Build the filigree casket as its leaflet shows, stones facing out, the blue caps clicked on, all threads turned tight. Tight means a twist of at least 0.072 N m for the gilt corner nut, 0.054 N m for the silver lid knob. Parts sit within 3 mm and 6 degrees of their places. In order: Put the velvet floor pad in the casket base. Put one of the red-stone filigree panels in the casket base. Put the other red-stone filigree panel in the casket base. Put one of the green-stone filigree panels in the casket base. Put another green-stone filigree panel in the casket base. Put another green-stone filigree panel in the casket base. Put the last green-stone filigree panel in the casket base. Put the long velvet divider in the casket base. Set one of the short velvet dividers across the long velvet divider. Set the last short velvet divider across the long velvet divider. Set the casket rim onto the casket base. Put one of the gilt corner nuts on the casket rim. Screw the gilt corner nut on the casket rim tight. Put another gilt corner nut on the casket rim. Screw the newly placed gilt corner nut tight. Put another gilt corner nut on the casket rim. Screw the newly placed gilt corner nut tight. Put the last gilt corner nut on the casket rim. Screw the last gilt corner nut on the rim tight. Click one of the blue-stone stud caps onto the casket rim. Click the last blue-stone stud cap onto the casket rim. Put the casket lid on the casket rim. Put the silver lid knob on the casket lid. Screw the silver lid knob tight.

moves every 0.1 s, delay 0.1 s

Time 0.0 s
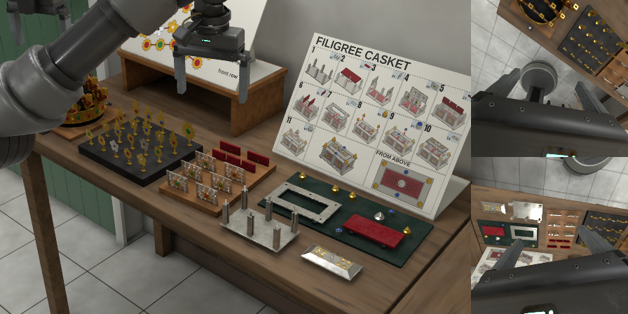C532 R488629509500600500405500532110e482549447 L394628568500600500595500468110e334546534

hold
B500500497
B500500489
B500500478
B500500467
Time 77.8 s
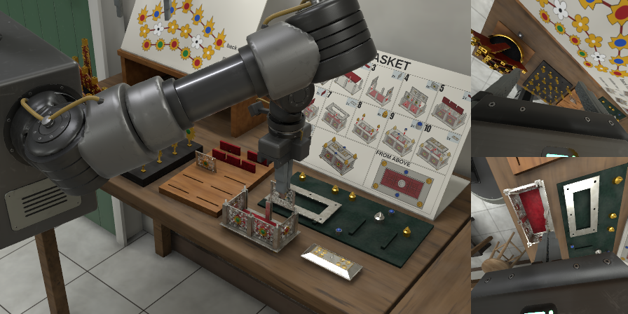C532 R522674498500600500562500579001e530575444 L442629618500600500598500480110e381545599

R500505500
R500505500
R500505500
R500505500
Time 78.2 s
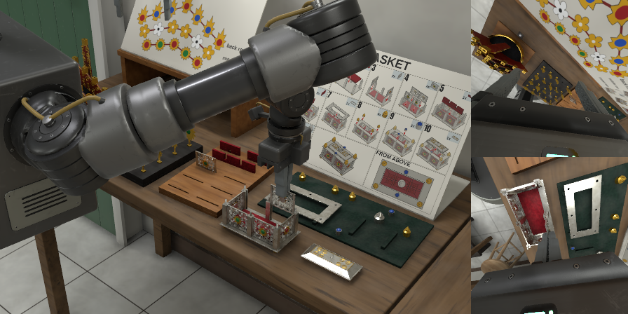C532 R522676498500600500562500579001e530577444 L442629618500600500598500480110e381545599

R500505500
R500505500
R499505500
R499505500
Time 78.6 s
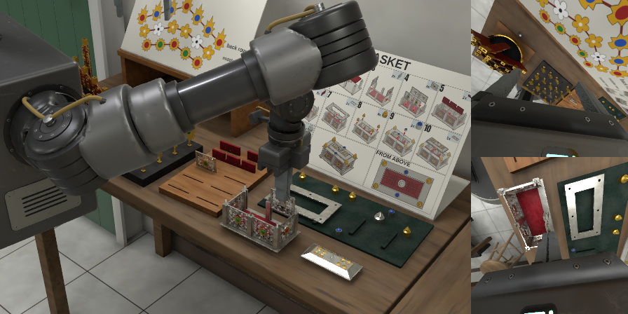C532 R522678498500600500562500579001e531578445 L442629618500600500598500480110e381545599

R500505500
R500505500
R500505500
R500505500e503509500
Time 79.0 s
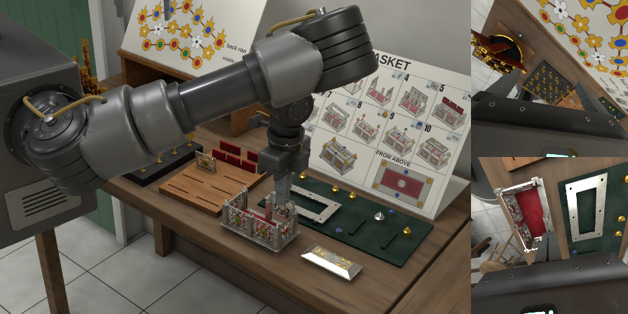C532 R522681498500600500562500579001e531580445 L442629618500600500598500480110e381545599

R500506500e504512499
R500506500e504510498
R500505500
R500505500
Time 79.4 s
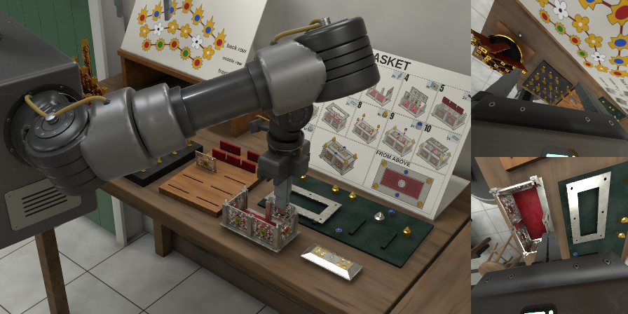C532 R522683498500600500562500579001e533584445 L443628618500600500598500480110e381545599

R499505500
R499505500
R500505500
R500503500500500500515
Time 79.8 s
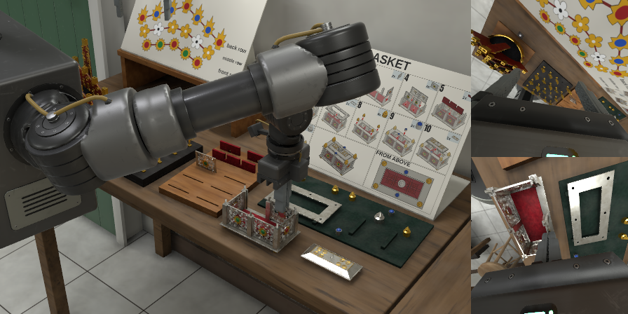C532 R522685498500600500562500579001e533585446 L443629618500600500598500480110e381545599

hold
hold
R500500500
hold
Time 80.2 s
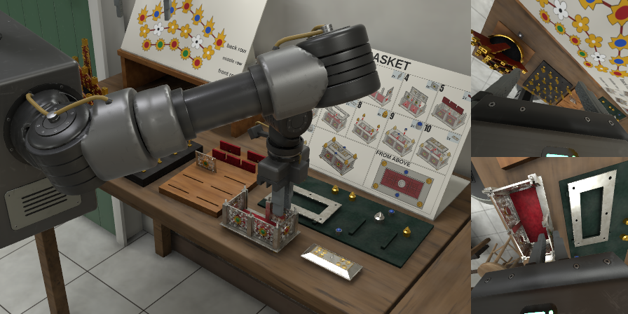C532 R522686498500600500562500579016e533586446 L442629618500600500598500480110e381545599

hold
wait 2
R500495500
R499489500500500500508
R498482502
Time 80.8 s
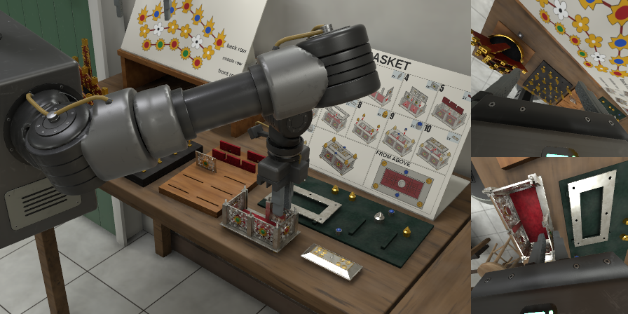C532 R522684498501600500562499579019e533584445 L443629618500600500598500480110e381545599

R495479505
R491483512
R486491518
R481497525500499501500
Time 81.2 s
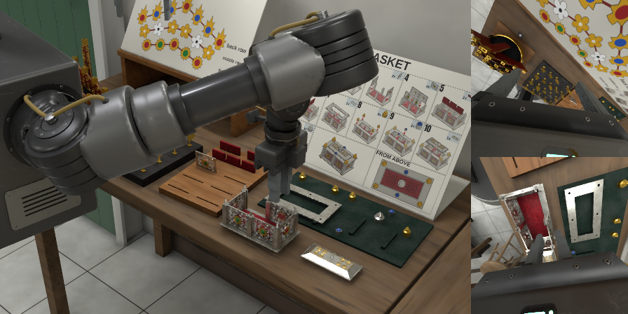C532 R518677502501600500562499579024e531580449 L442628618500600500598500480110e381545599

R476499531
R470500538500499500500
R466500544e481498551
R462500549500498500500e476498554
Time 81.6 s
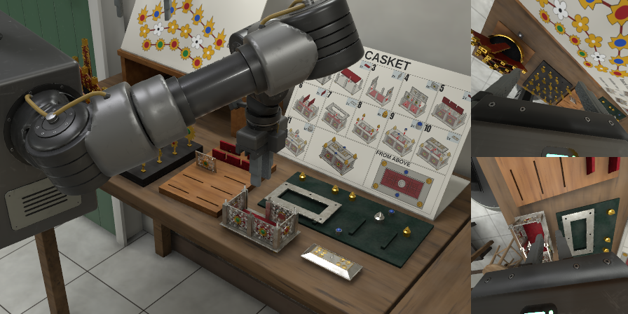C532 R508677515500600500561500579024e525580467 L443629618500600500598500480110e381545599

R461499550
R464500546500499500500
R468500541500499500500
R473500534501499500500
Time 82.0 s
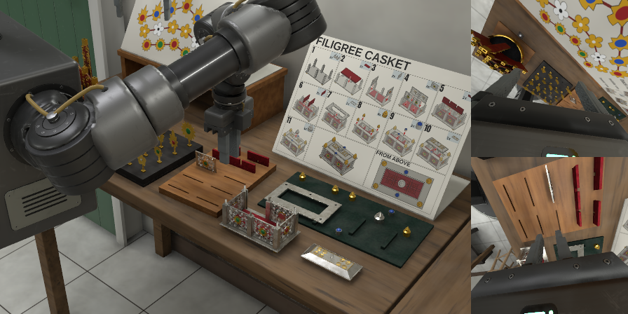C532 R490677538500600499559501581024e514581488 L442629618500600500598500480110e381545599

R478501528501499500500
R484505521
R489509515
R494511508
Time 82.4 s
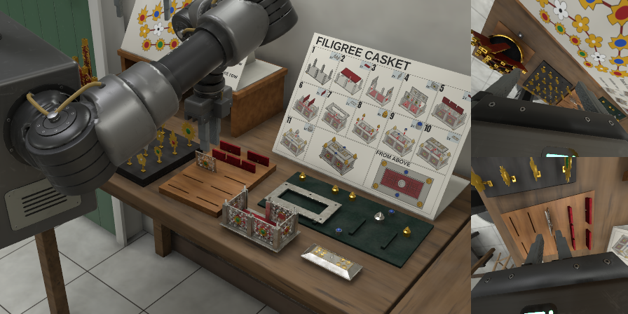C532 R483678547500600499558500581024e507583497 L442629618500600500598500480110e381545599

R497509503
R499505501
hold
hold
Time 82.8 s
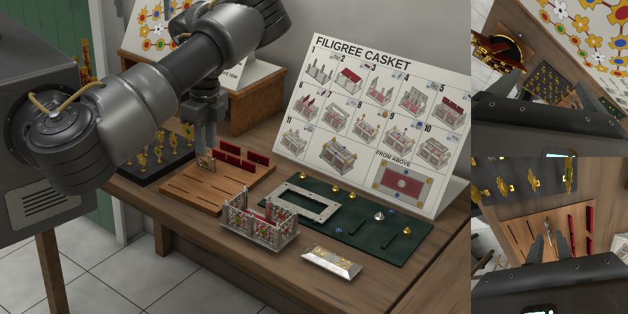C532 R482681549500600500558500581024e506585498 L442629618500600500598500480110e381545599

hold
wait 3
R500503499500499500500
R501506499
R501509499
